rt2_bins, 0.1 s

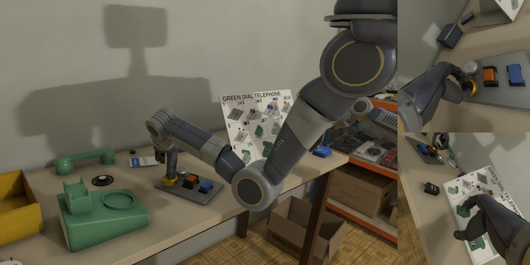R 400 -220 113, 36 -1 -93, 74 61 28, 63, tips 14 7 125, 24 85 125, 6 86 126, -9 40 66, -21 39 59. L 564 259 52, -1 1 -100, -80 60 1, 18, tips 17 -30 124, 24 -63 124, 6 -63 124, -10 -40 60, -21 -40 55. Base. Camera -120 680 489, 74 -58 -34, -60 -80 5

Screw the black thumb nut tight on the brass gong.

0 128 128 128 128 128 128 87 128 128 128 128 128 128 128 128 128 128 128 128 128 128 128 128 128 128 127 128 86 247 128 128 128 128 128 128 128 128 128 128 128 127 128 128 128 128 128 128
